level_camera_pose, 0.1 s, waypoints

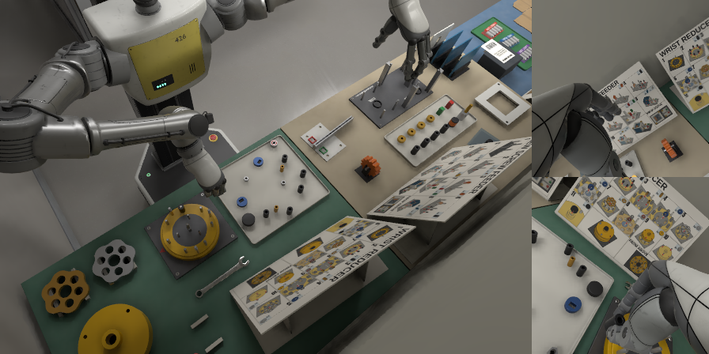R -105 907 436, 0 100 0, 62 0 -79, 5, tips 16 35 134, 17 64 135, 7 49 68, -11 46 60. L 334 620 655, 0 100 0, -60 0 80, 104, tips 9 10 133, 25 -112 135, 7 -113 135, -11 -113 131. Base. Camera 1025, 4 88 46, 100 -4 0
R474727359500600500562500421005t500500500i500500500m500500500r500500500 L583655414500600500440500580104t500500500i500500500m500500500r500500500 B500500500

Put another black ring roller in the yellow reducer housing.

R456727349500600500578500438000t501515496i502487495 B501500500
